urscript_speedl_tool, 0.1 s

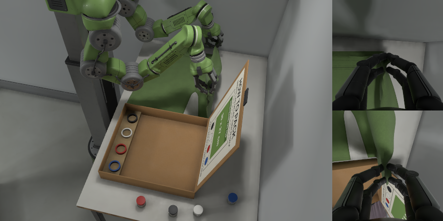R 179 1011 867, 35 90 -26, 91 -39 -12, 1, tips 18 -12 146, 18 5 147, -18 8 148, -18 -8 148. L 265 1111 1267, 40 90 16, 90 -37 -22, 0, tips 18 3 148, 18 -7 149, -18 -14 145, -18 4 146. Base. Camera 1220, 0 80 60, 100 0 0

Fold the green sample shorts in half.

speedl(in_tool([0.000, 0.000, 0.000, 0.00, 0.00, 0.00]), a=5) # right
rq_move(255) # right
set_thumb([0.000, 0.000, 0.000]) # right
set_index([0.000, 0.000, 0.000]) # right
set_middle([0.000, 0.000, 0.000]) # right
set_ring([0.000, 0.000, 0.000]) # right
speedl(in_tool([0.000, 0.000, 0.000, 0.00, 0.00, 0.00]), a=5) # left
rq_move(255) # left
set_thumb([0.000, 0.000, 0.000]) # left
set_index([0.000, 0.000, 0.000]) # left
set_middle([0.000, 0.000, 0.000]) # left
set_ring([0.000, 0.000, 0.000]) # left
set_base([-0.279, 0.000, 0.00])
